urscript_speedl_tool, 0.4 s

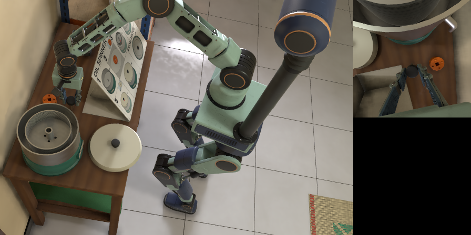R -187 1304 796, 0 100 0, -100 0 8, 36. Base. Camera 1375, 15 86 50, 99 -17 0

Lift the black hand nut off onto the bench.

speedl(in_tool([-0.001, 0.000, 0.028, 0.01, 0.00, 0.02]), a=5)
rq_move(254)
set_base([0.000, 0.000, 0.000])
